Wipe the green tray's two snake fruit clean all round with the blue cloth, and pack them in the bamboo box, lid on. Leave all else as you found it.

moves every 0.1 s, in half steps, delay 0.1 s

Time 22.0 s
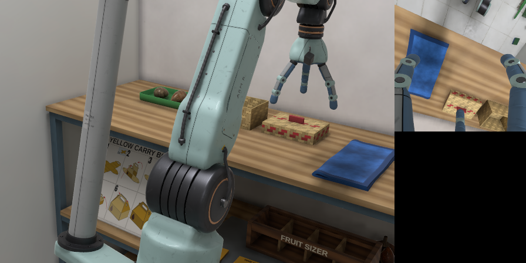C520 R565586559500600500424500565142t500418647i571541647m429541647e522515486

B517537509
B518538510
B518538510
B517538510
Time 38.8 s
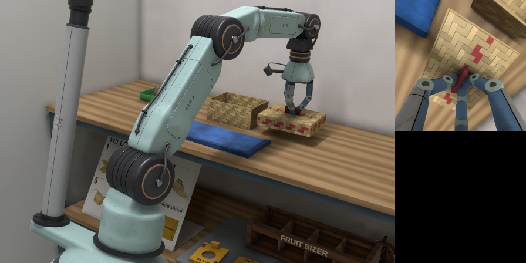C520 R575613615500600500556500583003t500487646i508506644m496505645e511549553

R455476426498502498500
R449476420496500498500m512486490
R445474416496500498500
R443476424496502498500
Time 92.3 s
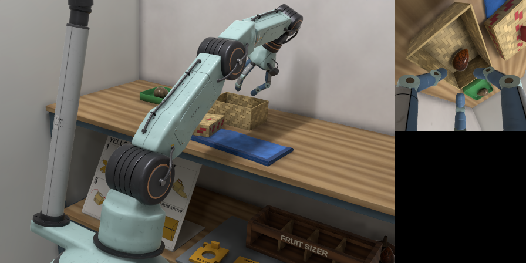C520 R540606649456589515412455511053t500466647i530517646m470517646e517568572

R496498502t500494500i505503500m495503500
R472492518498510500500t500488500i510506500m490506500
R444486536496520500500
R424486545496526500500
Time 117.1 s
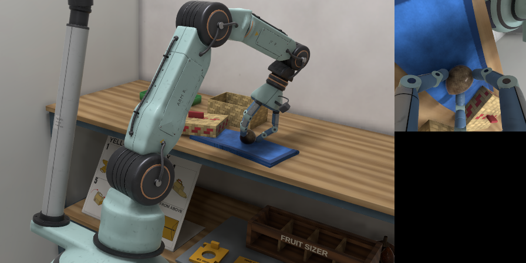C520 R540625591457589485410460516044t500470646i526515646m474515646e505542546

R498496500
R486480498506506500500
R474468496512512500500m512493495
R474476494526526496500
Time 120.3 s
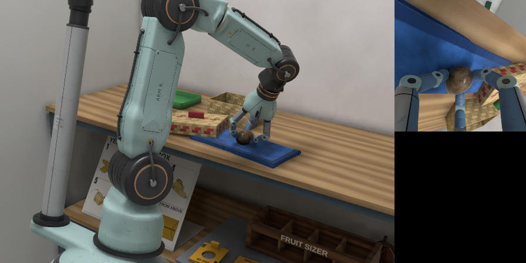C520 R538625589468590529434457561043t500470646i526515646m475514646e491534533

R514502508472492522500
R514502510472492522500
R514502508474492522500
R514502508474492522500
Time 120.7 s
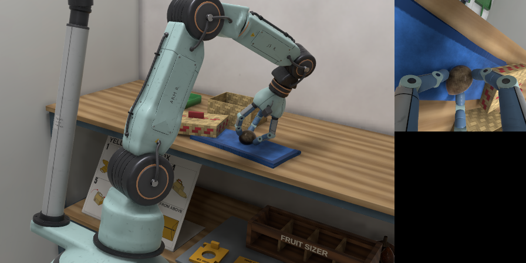C520 R541625590452588507437460567043t500470646i526515646m475514646e504541542

R514502508472492522500i488492495m511492496
R514502506472492520500
R516500500474492506500
R518498494478492488500
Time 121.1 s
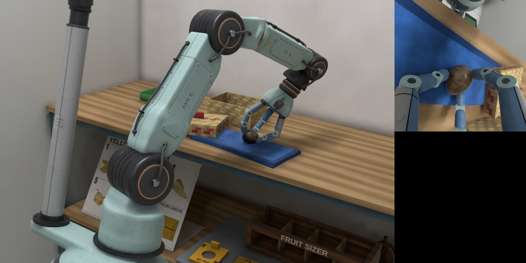C520 R544625590440579485438466571043t500470646i526514646m475514646e515550551

R514496490482490478500
R512498488484492472500
R510500490486492468500
R506500492488492466500
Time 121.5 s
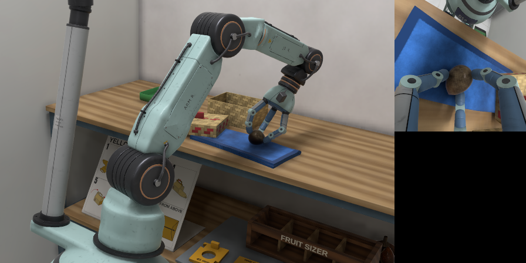C520 R548625588457585471430488570043t500470646i526514646m475514646e511547551

R502498494490492466500
R502498492490492464500
R502500492490492464500
R502500492490492466500
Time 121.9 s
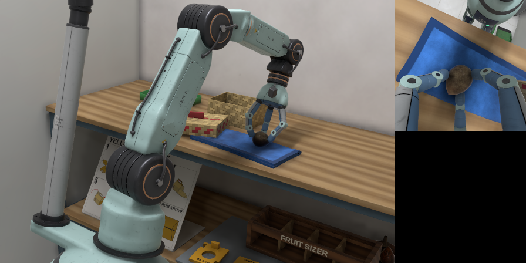C520 R549624586482591462426513566043t500470646i526514646m475514646e502542548

R504500492488492466500
R504500492488492466500
R502502492488492466500
R502502492488492466500
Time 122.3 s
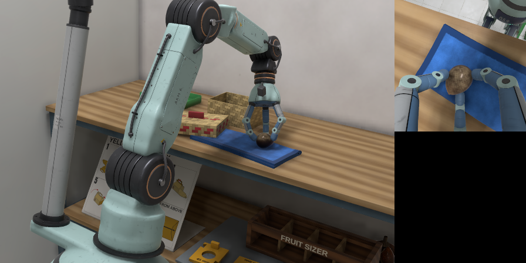C520 R551625584508589454428537559043t500470646i526515646m475514646e497539546

R502504492488492466500
R504504492488492466500
R504504492488492466500
R504504490488492466500
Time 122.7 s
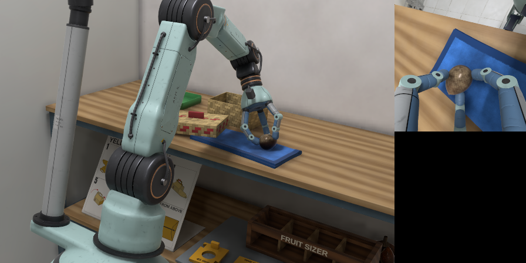C520 R552625582534579448438560551043t500470646i526515646m475514646e493538546

R504506490488492466500
R504506492488492468500
R504506492488494472500
R504506494492496476500
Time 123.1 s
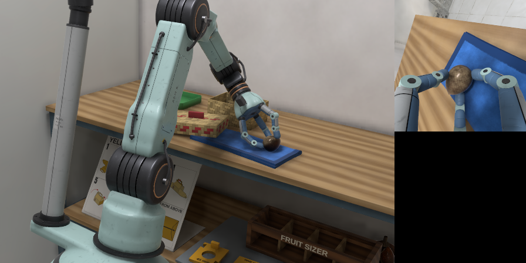C520 R554626580555563445452578541043t500470646i526515646m475514646e492539548

R502504496496496486500
R500502498498498496500t500510497i487493495m514493495
hold
hold
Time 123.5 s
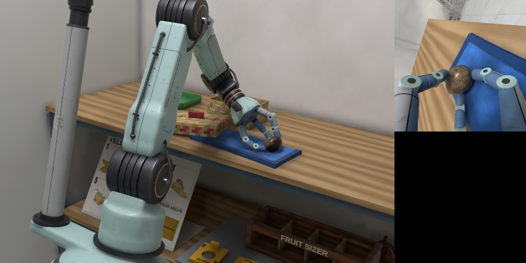C520 R554626579561556444459583538043t500470646i526515646m475514646e492539549

R500500500m513493495
Rt500504498i493496497m507497497
Rt500493500i505503500m495504500
Rt500485501i513508501m486508501
Rt500485501i515509501m484509501
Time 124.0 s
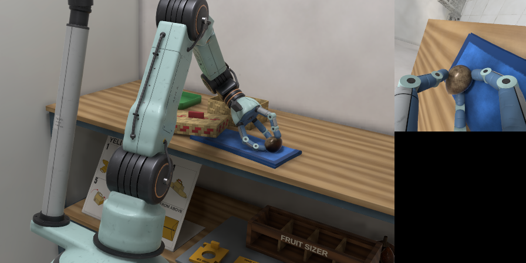C520 R554626579561556444459583538047t500466646i527516646m474515646e492539549

Ri512507501
Rt500496500i509505500m491506500
Ri507504500m493505500
R498498502502500502500i506504500m493505500
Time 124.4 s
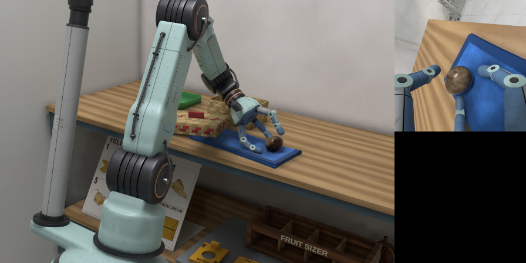C520 R554626579561556444459583538073t500454647i538521646m463521646e492539548

R490478510508500510500i505504500m493505500
R484458518516502520500i505504500m494505500
R492462510524504532500i501501500m498502500
R508478498532504544500i498499500m502499500
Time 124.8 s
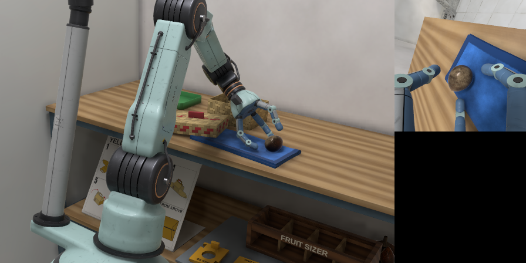C520 R552620582554567449451574545082t500454647i543525646m456525646e490536542

R518486492536504550500i497498500m504498500
R518490490536504550500i497498500
R518492490536504550500m502498500
R520492490536504552500m501499500
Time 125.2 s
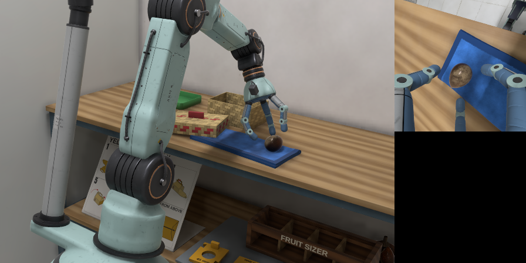C520 R554619580522592468431538562078t500454647i541524646m459524646e490534535

R520494490536504552500
R520496490536504550500
R520496490534504550500
R520496490534504550500
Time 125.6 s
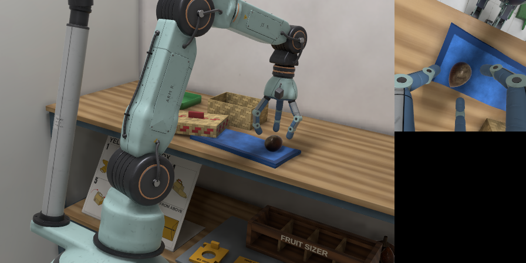C520 R557617579484598494427492568077t500454647i540523646m460523646e498537537

R516500492528504540500
R510500494520502530500
R504500498510500516500
hold
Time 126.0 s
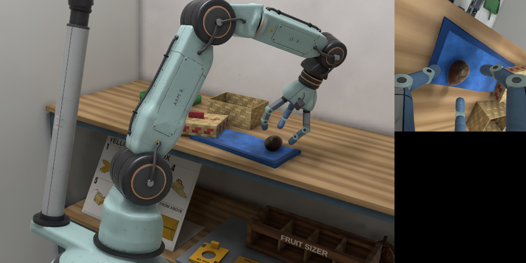C520 R560617578457590512435461565077t500454647i540523646m460523646e508541538

R498500500
hold
R500504500500502500500t500505500i496498500m504498500
R496518502500508500500
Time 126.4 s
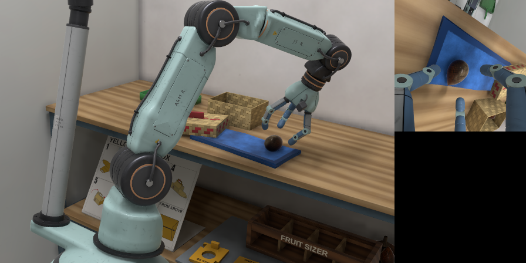C520 R560617578457589512436460565077t500454647i540523646m460523646e508541538

R492530504500512500500t500505500i496498500m504498500
R488534504t500505500i496498500m504498500
R486532504t500505500i496498500m504497500
R492518504t500505500i496498500m504497500
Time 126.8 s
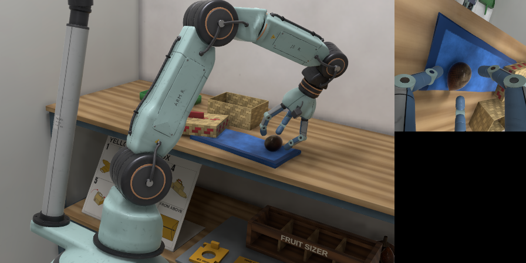C520 R558623578457589515439460569066t500460647i536521647m464521647e508541538

Rt500505500i496497500m504497500
R500500500t500505500i496497500m504498500
Rt500505500i496497500m504498500
Rt500505500i496498500m504498500
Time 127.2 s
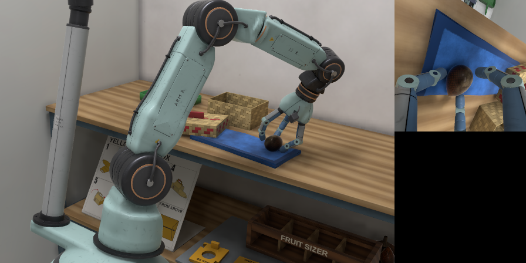C520 R557625579457589515439460569054t500466647i531518647m469518647e508541538

Rt500505500i496498500m504498500
Rt500505500i496498500m504498500
Rt500501500i496498500m504498500
Rt500503499i497498499m504498499
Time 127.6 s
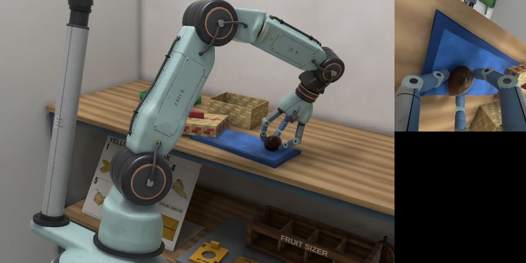C520 R557625579458589515439460569046t500470647i528516647m472516647e508541538

Rt500507497i491495497m509495497
Rt500512496i487492495m513492495
Ri486492495m514492495
Rt500511496m513492495
R496498500
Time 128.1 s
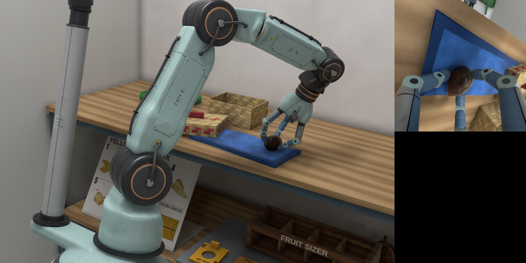C520 R557625579457589515439460569043t500472646i526515646m474515646e508541538

R482482504504502496500
R464468510512502490500
R446478514526502480500
R438494516538504470500
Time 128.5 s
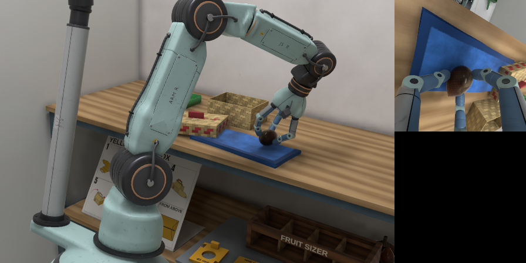C520 R550621581465590525437458565043t500472646i526515646m474515646e496535534

R434502518544506466500
R432504516546506466500
R434504516546504466500
R438506516544504468500
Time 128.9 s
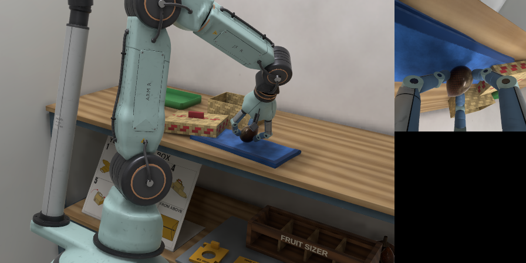C520 R536621586490582557428455552043t500472646i526515646m474515646e470530523

R450506512536504476500
R464504508526504484500
R482502504514502492500
hold
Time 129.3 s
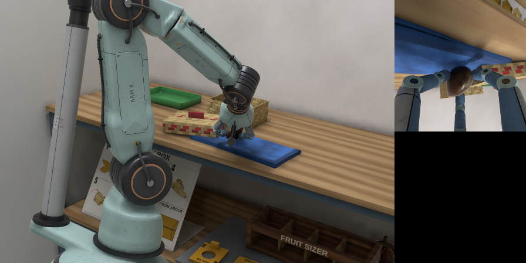C520 R528622588502569572423455545043t500472646i526515646m474515646e459530518

hold
Ri488491494
hold
R504510496
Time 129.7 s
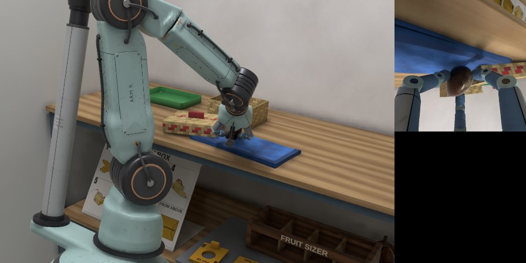C520 R528622588501569572423455545043t500472646i526515646m474515646e459530518

R512520492
R522516486496498502500
R530504484492498506500
R528500490484496510500
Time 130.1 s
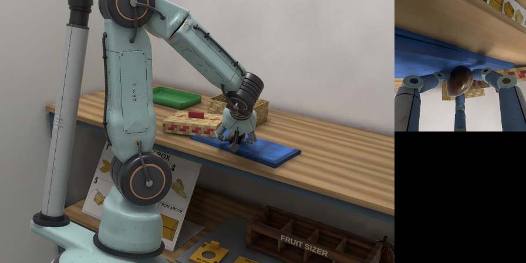C520 R532624586499571570423454545043t500472646i526515646m474515646e465530522

R520500500476494514500
R516498506472492518500
R516498506470492520500
R516498508470492520500
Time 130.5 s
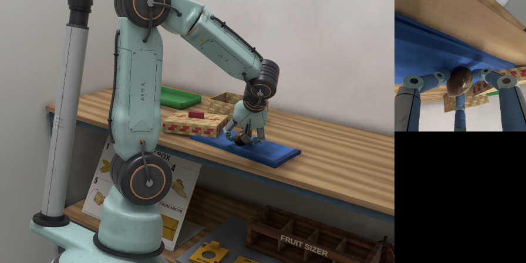C520 R536625586486583554427454550043t500472646i526515646m474515646e474530525

R516498508470492520500
R514500508470492520500
R514500510470492520500
R514500510470492520500
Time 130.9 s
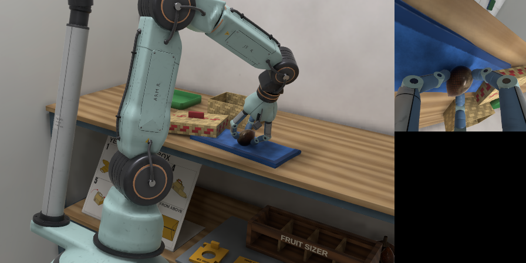C520 R539624587470590532430456557043t500472646i526515646m474515646e487532530

R514502510470492520500
R514502508470492520500
R514502508472492522500i488492496
R514502508472492522500
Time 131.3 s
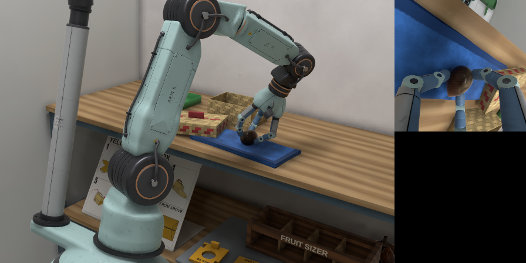C520 R541625588455589509433460562043t500472646i526515646m474515646e501538539

R514504508472492522500
R514502508472492522500
R514502508470492520500
R514500502474492506500
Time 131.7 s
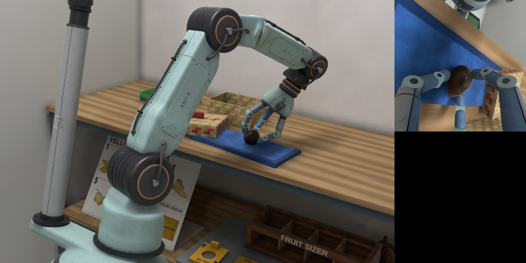C520 R544625589442580486435464567043t500472646i526515646m474515646e514548549

R516500496476492492500
R516498490480492480500
R516498488484490472500
R510498490488490468500
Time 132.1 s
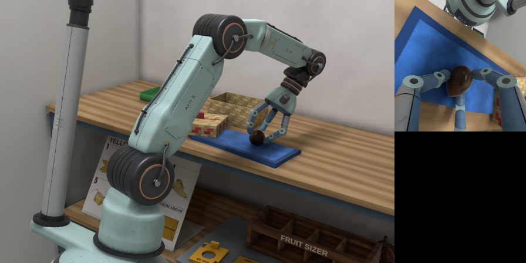C520 R548624587454583470427483567043t500472646i526515646m474515646e513549552

R504498490490492466500
R502498492492492464500
R502498492492492464500
R502498492492492464500
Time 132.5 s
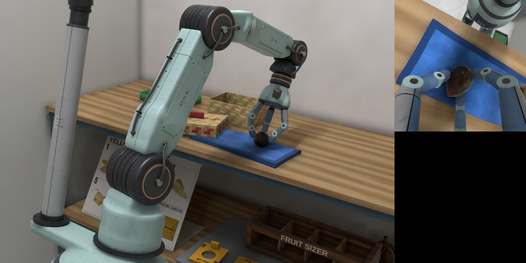C520 R550624585479590462422508562043t500472646i526515646m474515646e504543549

R504500492492492464500
R502500492490492464500
R502500492490492464500
R502500492490492464500
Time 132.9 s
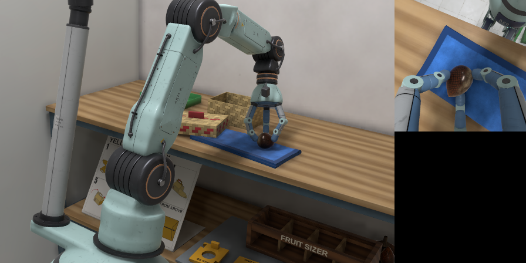C520 R551624583507589456424533556043t500472646i526515646m474515646e497539545

R502502490490492464500
R502502490490492466500
R502504490490492466500
R504504492490492466500
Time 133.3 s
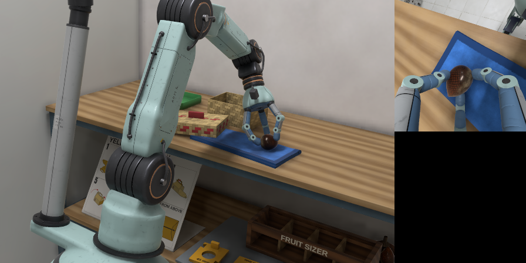C520 R553625580533581451433557549043t500472646i526515646m474515646e493537543

R504504490488492466500
R504506490488492464500
R504506490490492464500
R504506492490494470500
